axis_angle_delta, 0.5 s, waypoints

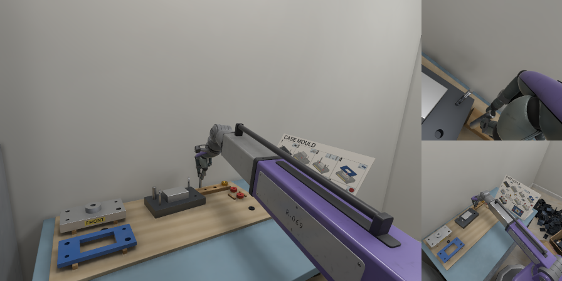R 821 87 111, 2 0 -100, 97 24 2, 0, tips 16 41 122, 16 63 122, 6 34 80, -8 29 65, -17 31 56. Base. Camera -62 308 473, 94 -27 -23, -27 -96 4

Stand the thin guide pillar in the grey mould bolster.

position: -4.2 3.2 -0.5; rotation: 0.30 -0.78 0.55 0.8; thumb: 0.2 1.5 -0.6; index: 0.1 -0.9 -0.2; middle: 0.0 -0.1 -0.5; ring: 0.0 0.0 -0.2; little: 0.1 0.0 0.1
base: 0.0 0.0 0.0
